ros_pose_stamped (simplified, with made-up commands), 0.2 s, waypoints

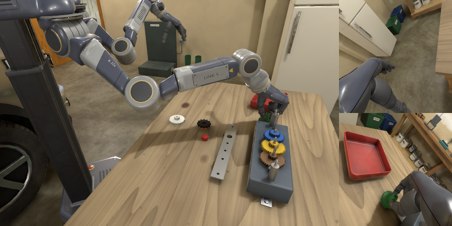R 665 -463 32, 2 0 -100, 98 -22 2, 1, tips 15 35 124, 16 58 125, 6 45 63, -10 42 56, -22 42 51. L 541 133 187, 0 0 -100, -100 0 0, 96, tips 15 12 123, 21 -106 124, 4 -106 125, -13 -107 122, -28 -104 102. Base. Camera 174 -912 429, 25 81 -53, 95 -32 -5
right_pose: {position: {x: 0.6649, y: -0.4626, z: 0.0319}, orientation: {x: 0.780, y: 0.625, z: 0.008, w: 0.008}}
right_gripper: {position: 0.0014}
right_thumb: {thumb_x: 0.0149, thumb_y: 0.0350, thumb_z: 0.1238}
right_index: {index_x: 0.0161, index_y: 0.0578, index_z: 0.1250}
right_middle: {middle_x: 0.0064, middle_y: 0.0451, middle_z: 0.0631}
right_ring: {ring_x: -0.0101, ring_y: 0.0425, ring_z: 0.0561}
right_little: {little_x: -0.0219, little_y: 0.0418, little_z: 0.0511}
left_pose: {position: {x: 0.5415, y: 0.1329, z: 0.1866}, orientation: {x: -0.707, y: 0.707, z: 0.002, w: 0.000}}
left_gripper: {position: 0.0960}
left_thumb: {thumb_x: 0.0151, thumb_y: 0.0120, thumb_z: 0.1231}
left_index: {index_x: 0.0211, index_y: -0.1057, index_z: 0.1242}
left_middle: {middle_x: 0.0040, middle_y: -0.1062, middle_z: 0.1253}
left_ring: {ring_x: -0.0125, ring_y: -0.1069, ring_z: 0.1215}
left_little: {little_x: -0.0281, little_y: -0.1044, little_z: 0.1022}
base: {forward: 0.0000, left: 0.0000, turn_left: 0.000}

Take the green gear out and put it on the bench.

right_pose: {position: {x: 0.6656, y: -0.4624, z: 0.0277}, orientation: {x: 0.780, y: 0.625, z: 0.008, w: 0.008}}
right_gripper: {position: 0.0006}
right_thumb: {thumb_x: 0.0167, thumb_y: 0.0479, thumb_z: 0.1196}
right_index: {index_x: 0.0184, index_y: 0.0451, index_z: 0.1201}
right_middle: {middle_x: 0.0063, middle_y: 0.0446, middle_z: 0.0633}
right_ring: {ring_x: -0.0102, ring_y: 0.0427, ring_z: 0.0557}
right_little: {little_x: -0.0213, little_y: 0.0415, little_z: 0.0512}
left_pose: {position: {x: 0.5418, y: 0.1332, z: 0.1864}, orientation: {x: -0.707, y: 0.707, z: 0.002, w: 0.000}}
base: {forward: -0.0001, left: 0.0002, turn_left: 0.000}
